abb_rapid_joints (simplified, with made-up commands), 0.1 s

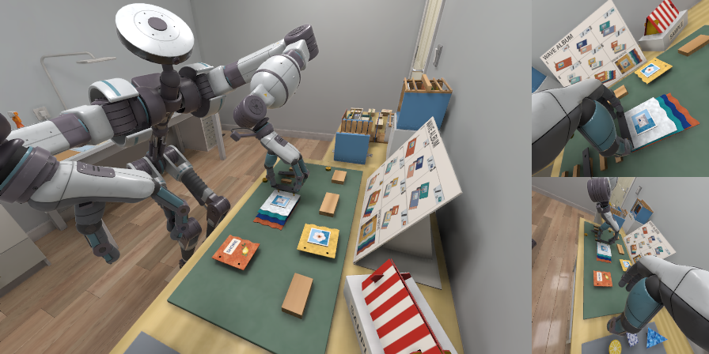R joints 130 73 -74 90 120 -86 -48, 697 -453 224, -1 0 -100, 34 94 -1, 77, tips 21 9 153, 30 107 155, 6 107 154. L joints 150 28 -113 121 65 -79 110, 686 -5 73, 1 0 -100, -98 -22 0, 61, tips 20 -14 153, 30 -100 155, 6 -90 154. Torso joints 274. Camera 1048 -542 506, -54 65 -53, 80 60 -7
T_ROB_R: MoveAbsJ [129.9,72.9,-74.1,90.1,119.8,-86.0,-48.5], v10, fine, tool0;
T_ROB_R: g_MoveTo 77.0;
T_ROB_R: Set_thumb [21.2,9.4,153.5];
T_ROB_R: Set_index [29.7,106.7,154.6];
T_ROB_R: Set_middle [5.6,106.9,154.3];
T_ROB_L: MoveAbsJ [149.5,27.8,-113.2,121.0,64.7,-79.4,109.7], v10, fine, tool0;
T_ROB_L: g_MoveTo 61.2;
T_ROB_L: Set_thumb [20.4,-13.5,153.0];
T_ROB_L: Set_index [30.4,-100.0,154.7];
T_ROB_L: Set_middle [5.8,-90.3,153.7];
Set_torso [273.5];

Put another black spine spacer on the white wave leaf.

T_ROB_R: g_MoveTo 77.3;
T_ROB_R: Set_thumb [21.2,9.1,153.5];
T_ROB_R: Set_index [29.8,106.2,154.7];
T_ROB_R: Set_middle [5.6,107.1,154.3];
T_ROB_L: MoveAbsJ [149.3,27.9,-113.3,121.0,64.3,-79.3,109.7], v20, fine, tool0;
T_ROB_L: g_MoveTo 46.3;
T_ROB_L: Set_thumb [21.8,-25.0,152.2];
T_ROB_L: Set_index [29.9,-91.6,154.0];
T_ROB_L: Set_middle [5.8,-90.6,153.8];
